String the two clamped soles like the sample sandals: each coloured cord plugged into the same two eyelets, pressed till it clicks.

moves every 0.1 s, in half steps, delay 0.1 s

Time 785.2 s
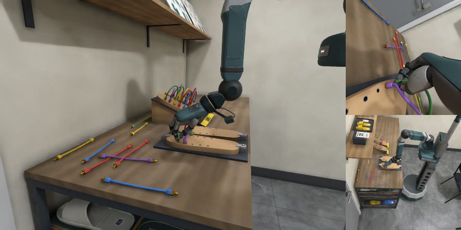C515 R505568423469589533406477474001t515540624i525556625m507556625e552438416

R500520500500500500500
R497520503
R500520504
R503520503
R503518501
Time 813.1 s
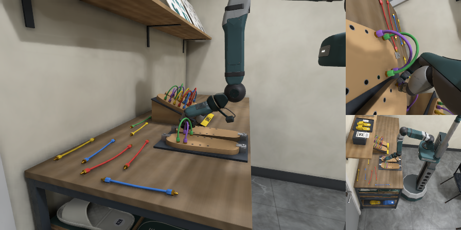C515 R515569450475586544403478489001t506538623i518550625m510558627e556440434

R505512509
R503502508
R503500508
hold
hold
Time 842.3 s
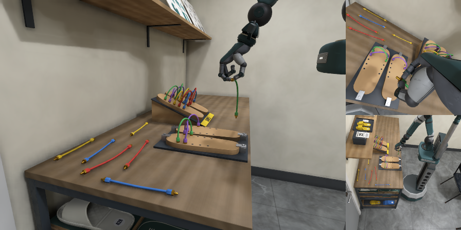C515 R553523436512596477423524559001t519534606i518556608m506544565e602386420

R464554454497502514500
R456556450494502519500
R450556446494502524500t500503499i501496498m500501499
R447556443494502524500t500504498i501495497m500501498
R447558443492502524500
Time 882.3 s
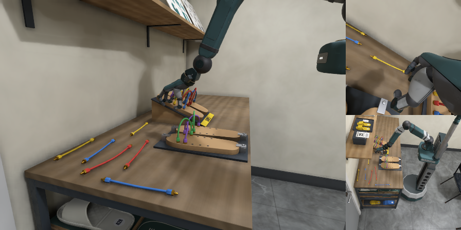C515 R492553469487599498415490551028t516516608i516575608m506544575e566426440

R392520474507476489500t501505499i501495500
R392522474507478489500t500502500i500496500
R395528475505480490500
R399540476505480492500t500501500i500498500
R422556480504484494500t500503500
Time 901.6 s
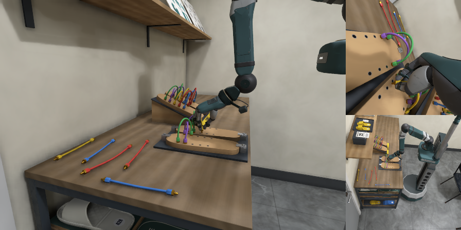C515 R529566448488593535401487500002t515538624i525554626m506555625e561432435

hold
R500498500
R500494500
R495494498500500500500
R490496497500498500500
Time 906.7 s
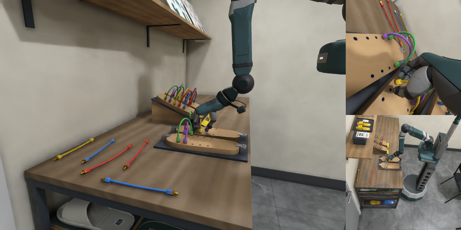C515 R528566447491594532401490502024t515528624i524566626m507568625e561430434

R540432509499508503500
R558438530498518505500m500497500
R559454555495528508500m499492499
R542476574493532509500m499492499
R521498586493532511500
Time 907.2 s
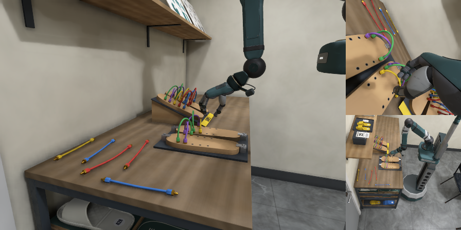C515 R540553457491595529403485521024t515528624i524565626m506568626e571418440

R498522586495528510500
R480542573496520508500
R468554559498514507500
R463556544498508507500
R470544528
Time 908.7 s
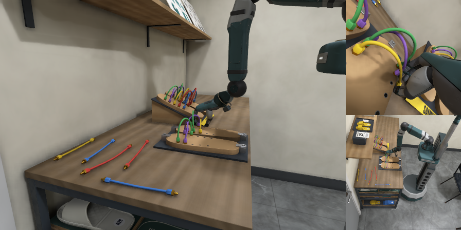C515 R532574476491597523411482541023t515528624i524565626m506566626e568440453

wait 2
Rt500505500i500494500m500494500
hold
Rt500505500i500494500m500494500
Rt500505500i500493500m500494500
Rt500505500i500494500m500494500
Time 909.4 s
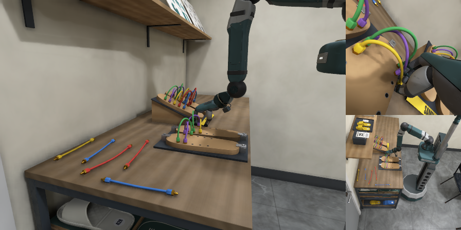C515 R532574476491597523411482541013t515532625i524560626m506561626e568440453

Rt500505500i500493500m500494500
Rt500501499i500497499m500499499
Rt501507498i499495498m500497498
Rt501514495i498493497m500495497
Rt502518494i498492497m500493497
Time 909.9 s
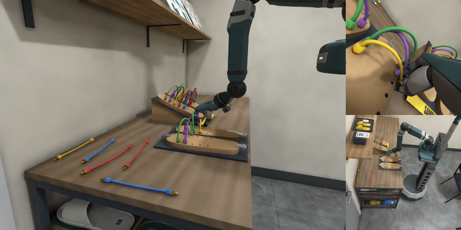C515 R532574476491597523411482541005t515535625i524555626m506556625e568440453

hold
Rt501510497i498494498
Ri498493497m499494497
Rt501511496
hold
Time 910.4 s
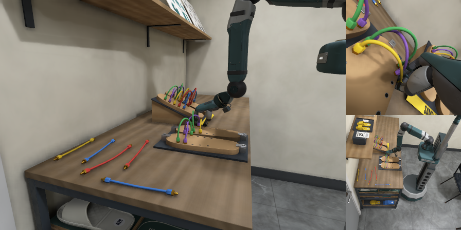C515 R532574476491597523411482541003t515537624i524554626m506556625e568440453

R500492500496504501500
R501476497493508505500
R500468494488514509500
R497470492482520515500
R497476492480524516500
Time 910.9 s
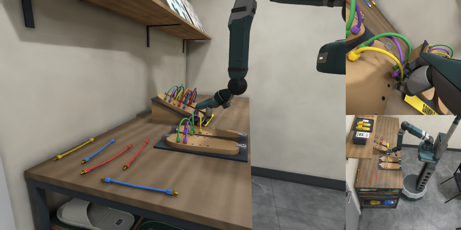C515 R532570475488598517415481549003t515537624i524554625m506556625e569435452

R497478492479524518500
R499480492479524518500
R502482493479524518500
R505486496478524517500
R509494501480524516500
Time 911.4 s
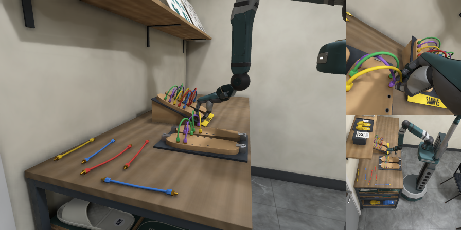C515 R531565473475597504430479568003t515537624i524554625m506556625e570432451

R510498505481524518500
R513500506481526518500
R513500506480526516500
R513500506481526518500
R512502498484520514500
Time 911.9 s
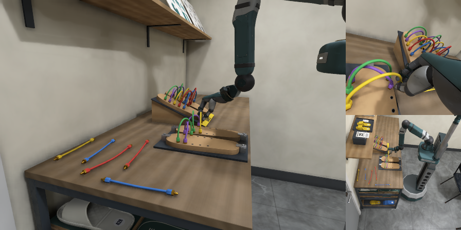C515 R533563473458591493453485587003t515537624i524554625m506556625e571434454

R511508483489512510500
R507514478493504505500
R503518486
R502514495
hold
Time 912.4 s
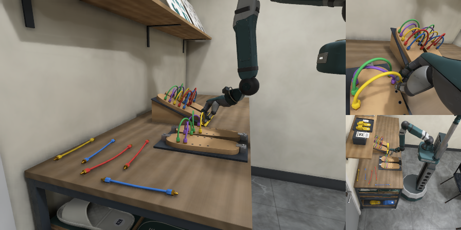C515 R535566470452587490461489591003t515537624i524554625m506556625e570438454

hold
R500502500500500500500t501513496i498492498m500493497
Rt501512497i498493498
R500500500t501514495i498492497
R500494500t501516494i498491496m500492496
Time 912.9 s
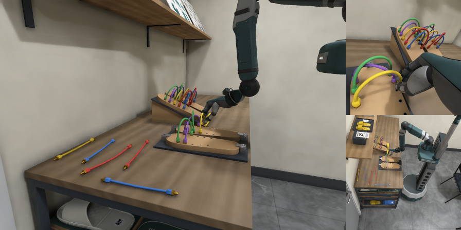C515 R535566470452587490461489591003t516537624i524554626m506556625e569438454

R498492501504494494500
R497492499510486486500t501511497i498493498m500494498
R497494499514478480500
R496494500515476477500m499493497
R496500501512480481500t501512496
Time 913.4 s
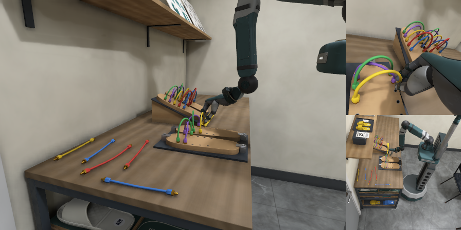C515 R535565470460591491452487587003t516537624i524554626m507556626e570434453

R498508501
R500510500
R499506498
Rt501513496i498492497m500493497
Rt501515495i498491497m500492497
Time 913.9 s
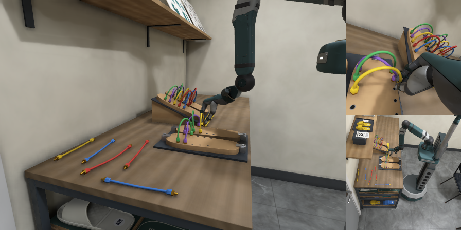C515 R535566470469595493443487581003t516537625i524554626m506555626e570433452

Rt501516494i498491496m500491496
R500500500t501517494m499491496
R500494500i497491496
R501492497
R505494492t501515495i498492497m500492496
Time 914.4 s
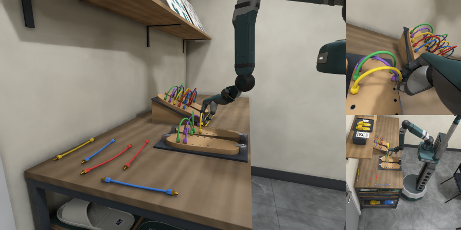C515 R535566470469595493443487581002t516537624i524553626m506555626e570432452

R505502490t501512496i498493498m500493497
R502510495
R499512498500500500500
hold
Rt500514496i498492497
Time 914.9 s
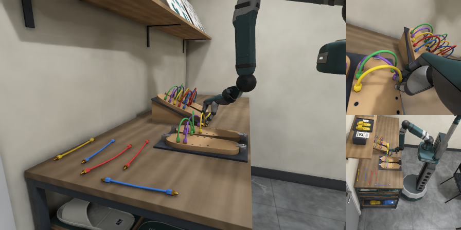C515 R536566469469595493443487581002t516537625i524553626m506555626e570433452

Rt501516495i498491497m499492496
Rt501518494i497490496m499491496
R500502500
R500494500
R502492499
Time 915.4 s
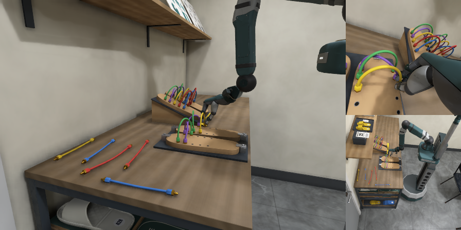C515 R536566469469595493443487581002t516537625i524553626m506555626e570433452

R504494499t501515495i498491497m500492496
R506502498t501513496i499493498m500493497
R502510499i498492497
R500510500
R500506500
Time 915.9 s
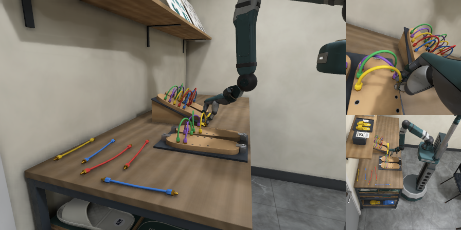C515 R536566468469595493443487581002t516536625i524553626m506555626e570433452

Rt501516495i498492497m500492496
Rt501517494i498491497m500491496
Rt501519493i497490496m499491495
R502500499
R500494500
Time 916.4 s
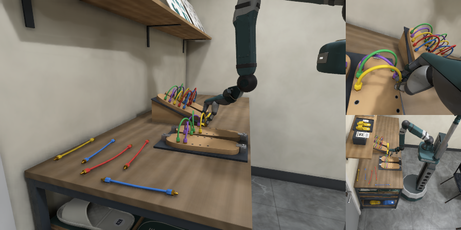C515 R536566468469595493443487581002t516536625i524552626m506555626e570433452

R499492503
R497494503t500514496i498493498m500493497
R497502503
R497508503i498492497
R501510502t501515495
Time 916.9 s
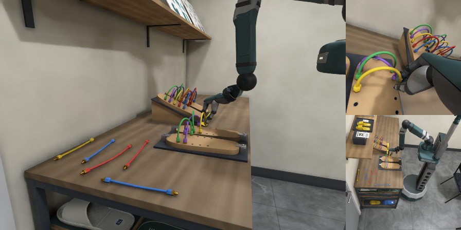C515 R536566469469595493443487581002t515536625i524553626m506555626e570433452

hold
Rt501517494i498491497m500492496
Rt501518494m500491496
Rt501519493i497490496m500490495
hold
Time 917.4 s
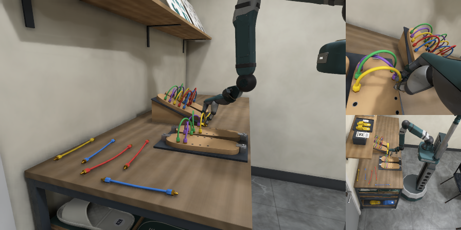C515 R536566469469595493443487581002t516536625i525552626m506555626e570433452

hold
R500498500
R499492498
R498492494t501517494i497491497m499491496
R501496491500498500500t500515495i497492497m499492496
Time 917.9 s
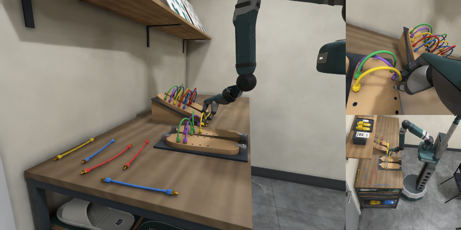C515 R536566469469595493443487581002t516537625i525552626m507555626e570432452

R502504493
R499512496
R499510498
hold
Rt501516495m499491496
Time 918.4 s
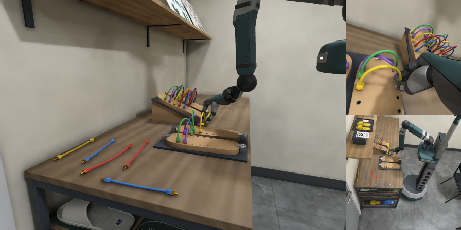C515 R536566468469595493442487581002t516536625i525552626m507555626e570433452

Rt501518494i497491497m499490496
Rt501519493i497490496m499489495
R500498500
R500494500
R497492503t501517494i497491497m499491495
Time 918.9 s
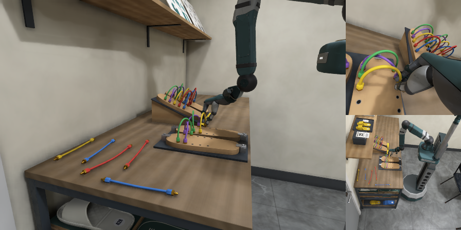C515 R536566468469595493442487581002t516536625i525552626m507555627e570433452

R495496504t500515495i497493497m499492496
R495504504
R498512501
R500510500
Rt502518494i498494497m499492496
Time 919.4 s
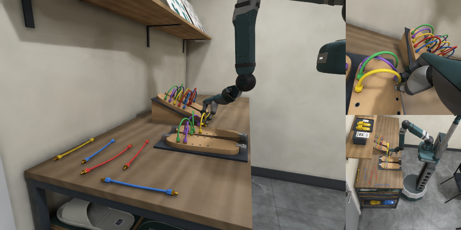C515 R535566468469595493442487581002t515535625i524550626m507554626e570433452

Rt502519494i498493497m499491496
Rt502521493i498492497
Rt502522493m499490496
R500498500m499490495
R501492502
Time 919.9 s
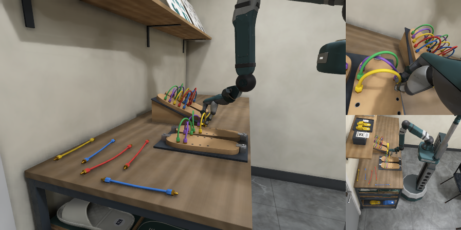C515 R535566468469595493442487581002t515535626i524549625m507554626e570432452

R500492504t502520493m499491495
R500496504t502518495i498494498m499492496
R499504503
R499512503
Rm499491496
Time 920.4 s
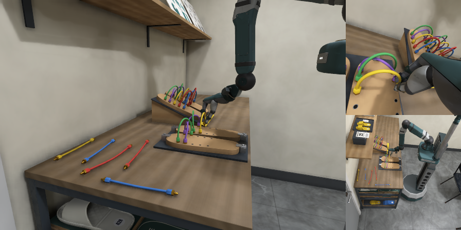C515 R535566469469595493442487581002t515535626i525550626m507554626e570433452

Rt501519494i497493497
Rt502521493i497492497m499490495
R500504500t502522492i496491496m499489494
Rt502522492i496490496
R500498500
